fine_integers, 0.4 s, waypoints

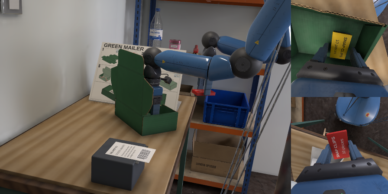R 270 -196 116, 0 0 -100, -39 92 0, 54. L 491 46 57, -1 0 -100, -59 80 0, 69. Base. Camera 418 1073 437, 8 -95 -28, -99 -11 7
26986,-19612,11620,-6191,30791,-30,5363,49093,4569,5739,9799,-29792,-15,6914,0,0,0

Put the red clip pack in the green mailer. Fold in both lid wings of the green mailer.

34611,-10551,12458,-7211,30585,2,4941,46006,7019,14339,8410,-31454,139,6614,-17,-12,-1
